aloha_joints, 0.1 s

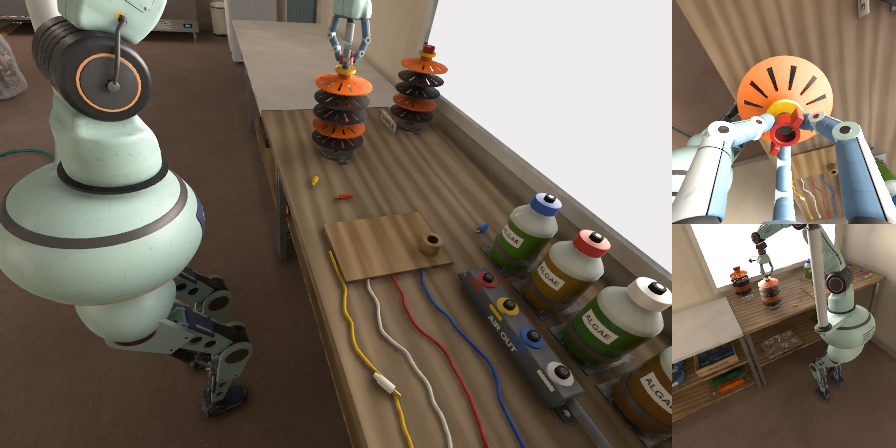R joints -15 24 82 -2 67 80, 517 139 1075, 0 0 -100, 44 -90 0, 28, tips 0 -21 147, 20 12 146, -20 11 146. Torso joints 283. Base. Camera 6 -614 1324, 44 60 -67, 85 -51 10
[-0.266, 0.419, 1.436, -0.036, 1.162, 1.389, 0.20, 0.000, -0.021, 0.147, 0.020, 0.012, 0.146, -0.020, 0.011, 0.146, 0.283, 0.000, 0.000, 0.000]

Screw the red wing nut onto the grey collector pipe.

[-0.266, 0.419, 1.437, -0.037, 1.162, 1.391, 0.23, 0.000, -0.025, 0.147, 0.023, 0.013, 0.146, -0.022, 0.013, 0.146, 0.283, 0.000, 0.000, 0.000]
